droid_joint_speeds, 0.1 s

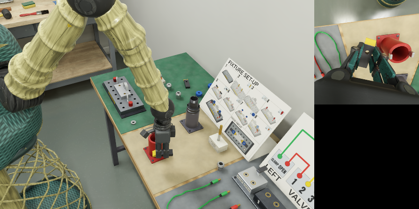R joints 165 35 -45 128 139 20 31, 374 -620 973, 0 -1 -100, 72 70 -1, 26. Torso joints 708. Camera -216 -1115 1894, 57 50 -66, 66 -75 0

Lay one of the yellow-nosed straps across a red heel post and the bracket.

[0.08, -0.38, 0.26, 0.16, 0.38, 0.15, -0.74, 0.99, -0.008]
